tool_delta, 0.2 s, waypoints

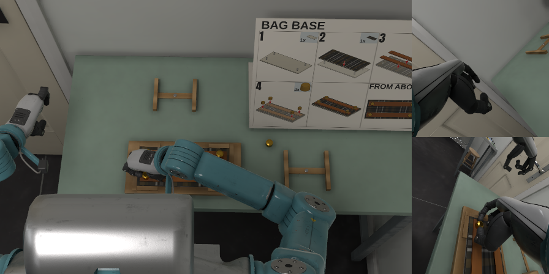R -151 1288 444, 0 100 0, -90 0 44, 3, tips 12 34 107, 23 60 109, 7 45 69. L -382 1192 567, 8 91 41, -18 42 -89, 19, tips 17 -23 106, 17 -70 108, 6 -43 74. Base. Camera 1310, -1 92 39, 100 1 0

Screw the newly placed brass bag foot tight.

R499500500500500500497t507503498i496497498m500500499 L500499500500501499501t500500500i500500499m500500500 B500499500
